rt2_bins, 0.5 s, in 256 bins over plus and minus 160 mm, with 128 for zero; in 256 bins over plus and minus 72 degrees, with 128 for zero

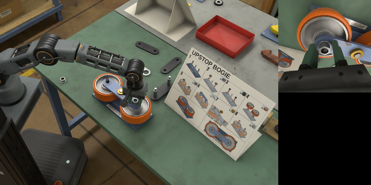R 104 -603 124, 1 0 -100, 3 100 0, 36. Base. Camera -725 -828 1229, 61 15 -78, 24 -97 0

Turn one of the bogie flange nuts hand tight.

0 128 128 128 127 129 211 158 128 128 128
